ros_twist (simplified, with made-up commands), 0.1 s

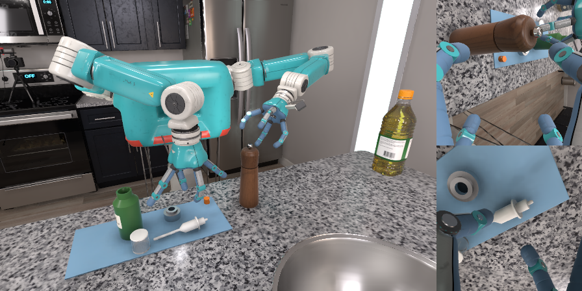R 530 -47 104, -1 0 -100, 95 32 -1, 42, tips 0 -29 123, 96 0 109, 0 26 124, -96 0 109. L 415 182 177, 37 -72 -59, 65 -25 72, 97, tips 0 56 123, 55 0 123, 0 -55 123, -55 0 123. Base. Camera 1014 -120 410, -89 26 -37, 29 96 -3

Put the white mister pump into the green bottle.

right_twist: {linear: {x: 0.030, y: 0.013, z: -0.094}, angular: {x: -0.07, y: -0.02, z: -0.54}}
right_gripper: {position: 0.034}
right_thumb: {thumb_x: 0.000, thumb_y: -0.025, thumb_z: 0.020}
right_index: {index_x: 0.020, index_y: 0.000, index_z: -0.010}
right_middle: {middle_x: 0.000, middle_y: 0.130, middle_z: 0.050}
right_ring: {ring_x: -0.020, ring_y: 0.000, ring_z: -0.010}
left_twist: {linear: {x: 0.003, y: 0.034, z: -0.071}, angular: {x: -0.71, y: 0.13, z: 0.30}}
left_gripper: {position: 0.097}
left_thumb: {thumb_x: 0.000, thumb_y: 0.000, thumb_z: 0.000}
left_index: {index_x: 0.000, index_y: 0.000, index_z: 0.000}
left_middle: {middle_x: 0.000, middle_y: 0.000, middle_z: 0.000}
left_ring: {ring_x: 0.000, ring_y: 0.000, ring_z: 0.000}
cmd_vel: {linear: {x: 0.000, y: 0.000}, angular: {z: 0.00}}
